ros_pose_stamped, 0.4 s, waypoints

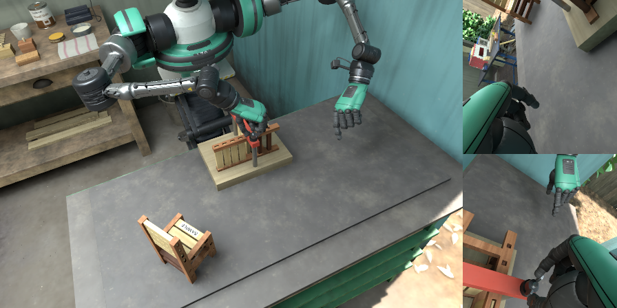R 516 4 204, 2 0 -100, 30 96 0, 12, tips 12 28 124, 16 65 126, 6 44 75, -10 40 66, -22 39 59. L 590 295 142, 36 10 -93, -27 96 0, 55, tips 15 0 125, 15 -94 126, 6 -44 74, -10 -41 66, -21 -39 59. Base. Camera 1121 -271 843, -64 21 -74, 40 91 -9
right_pose: {position: {x: 0.5159, y: 0.0043, z: 0.2040}, orientation: {x: 0.149, y: 0.989, z: 0.000, w: 0.008}}
right_gripper: {position: 0.0115}
right_thumb: {thumb_x: 0.0125, thumb_y: 0.0280, thumb_z: 0.1240}
right_index: {index_x: 0.0158, index_y: 0.0655, index_z: 0.1255}
right_middle: {middle_x: 0.0060, middle_y: 0.0436, middle_z: 0.0745}
right_ring: {ring_x: -0.0099, ring_y: 0.0402, ring_z: 0.0657}
right_little: {little_x: -0.0217, little_y: 0.0392, little_z: 0.0592}
left_pose: {position: {x: 0.5905, y: 0.2951, z: 0.1416}, orientation: {x: -0.134, y: 0.972, z: 0.026, w: 0.189}}
left_gripper: {position: 0.0545}
left_thumb: {thumb_x: 0.0148, thumb_y: 0.0005, thumb_z: 0.1246}
left_index: {index_x: 0.0151, index_y: -0.0943, index_z: 0.1256}
left_middle: {middle_x: 0.0064, middle_y: -0.0438, middle_z: 0.0740}
left_ring: {ring_x: -0.0098, ring_y: -0.0407, ring_z: 0.0661}
left_little: {little_x: -0.0210, little_y: -0.0394, little_z: 0.0593}
base: {forward: 0.0000, left: 0.0000, turn_left: 0.000}

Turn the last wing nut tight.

right_pose: {position: {x: 0.5150, y: 0.0041, z: 0.2023}, orientation: {x: 0.521, y: 0.854, z: 0.006, w: 0.005}}
right_gripper: {position: 0.0000}
right_thumb: {thumb_x: 0.0159, thumb_y: 0.0420, thumb_z: 0.1215}
right_index: {index_x: 0.0168, index_y: 0.0528, index_z: 0.1222}
right_middle: {middle_x: 0.0061, middle_y: 0.0437, middle_z: 0.0704}
right_ring: {ring_x: -0.0099, ring_y: 0.0402, ring_z: 0.0627}
right_little: {little_x: -0.0205, little_y: 0.0402, little_z: 0.0558}
left_pose: {position: {x: 0.5905, y: 0.2948, z: 0.1416}, orientation: {x: -0.134, y: 0.972, z: 0.026, w: 0.188}}
left_gripper: {position: 0.0548}
left_index: {index_x: 0.0148, index_y: -0.0938, index_z: 0.1256}
left_middle: {middle_x: 0.0064, middle_y: -0.0438, middle_z: 0.0741}
left_ring: {ring_x: -0.0098, ring_y: -0.0407, ring_z: 0.0654}
left_little: {little_x: -0.0207, little_y: -0.0394, little_z: 0.0594}
base: {forward: 0.0000, left: -0.0001, turn_left: 0.000}
